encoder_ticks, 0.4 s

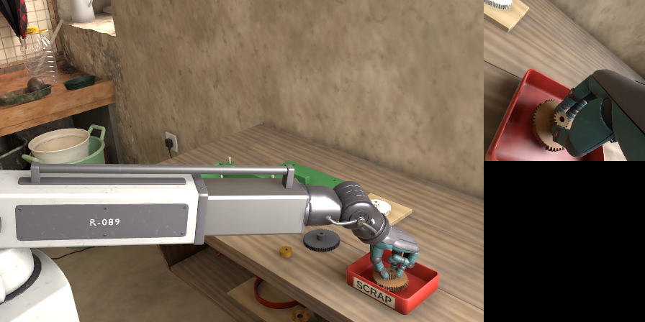R joints 39 79 156 11 -43 -18, 640 -431 37, 0 0 -100, 89 -45 0, 13, tips 15 34 121, 23 63 123, 6 61 123, -8 28 64, -17 31 56. Torso joints 659. Base. Camera -258 -791 743, 70 57 -42, 60 -79 -7
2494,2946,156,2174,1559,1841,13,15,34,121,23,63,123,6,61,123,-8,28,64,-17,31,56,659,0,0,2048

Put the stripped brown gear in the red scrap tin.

2494,2938,158,2176,1568,1838,0,17,54,112,21,49,119,6,51,119,-8,28,64,-16,30,58,659,0,0,2048
